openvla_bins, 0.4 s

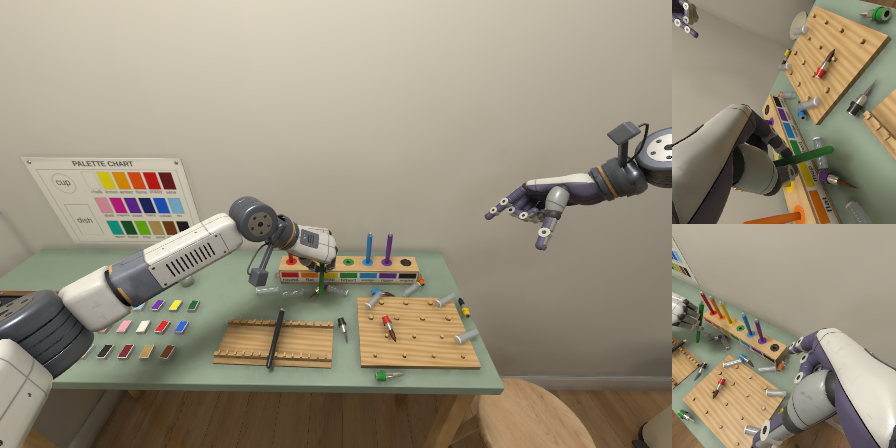R 336 7 535, -56 80 22, -30 -45 84, 72, tips 15 -12 123, 15 106 124, 6 44 74, -10 40 66, -21 39 60. L -33 103 657, 6 52 85, -100 1 6, 0, tips 15 -36 124, 16 -57 126, 7 -45 63, -10 -42 56, -22 -41 51. Base. Camera 559, 0 -84 -55

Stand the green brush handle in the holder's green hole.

128 128 128 128 128 128 191 128 128 128 128 128 128 128 128 128 128 128 128 128 128 128 159 103 152 188 123 128 0 128 128 128 128 128 128 128 128 128 128 128 128 128 128 128 128 128 128
